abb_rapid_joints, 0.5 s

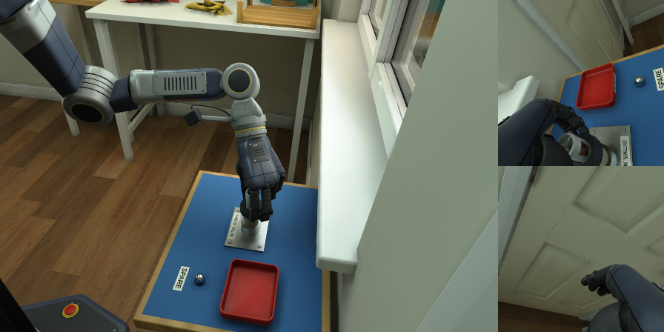R joints 1 34 -9 104 0 -101 8, 533 -162 1025, 0 0 -100, 100 0 0, 96, tips 15 -12 123, 21 106 124, 4 106 125, -13 107 122, -28 104 102. L joints 75 27 -50 78 55 -80 -66, 450 375 831, 0 0 -100, -77 63 0, 40, tips 14 -19 124, 24 -73 125, 6 -74 125, -10 -40 59, -21 -41 53. Torso joints 639. Base. Camera 674 -66 1325, -37 69 -62, 87 49 3
T_ROB_R: MoveAbsJ [1.3,34.1,-8.6,103.5,0.4,-100.6,7.6], vmax, fine, tool0;
T_ROB_R: g_MoveTo 96.0;
T_ROB_R: Set_thumb [14.9,-12.0,123.1];
T_ROB_R: Set_index [21.1,105.6,124.2];
T_ROB_R: Set_middle [3.9,106.3,125.3];
T_ROB_R: Set_ring [-12.5,106.7,121.6];
T_ROB_R: Set_little [-28.2,104.3,102.2];
T_ROB_L: MoveAbsJ [74.8,27.5,-50.3,78.5,54.6,-80.4,-65.7], vmax, fine, tool0;
T_ROB_L: g_MoveTo 39.9;
T_ROB_L: Set_thumb [14.3,-18.8,124.1];
T_ROB_L: Set_index [23.6,-73.4,125.5];
T_ROB_L: Set_middle [5.6,-74.1,125.1];
T_ROB_L: Set_ring [-9.7,-40.1,59.2];
T_ROB_L: Set_little [-21.5,-40.6,53.4];
Set_torso [639.1];
Set_base [0.0,0.0,0.0];

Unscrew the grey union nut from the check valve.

T_ROB_R: MoveAbsJ [1.3,34.0,-8.7,103.5,0.3,-100.4,7.7], vmax, fine, tool0;
T_ROB_L: MoveAbsJ [73.7,6.0,-48.8,97.6,7.4,-64.8,-4.7], vmax, fine, tool0;
T_ROB_L: g_MoveTo 25.2;
T_ROB_L: Set_thumb [17.1,-30.2,122.7];
T_ROB_L: Set_index [22.8,-66.4,124.4];
T_ROB_L: Set_middle [5.8,-68.1,123.6];
T_ROB_L: Set_ring [-9.7,-41.4,57.0];
T_ROB_L: Set_little [-21.5,-41.8,51.1];
Set_base [0.0,0.1,0.0];
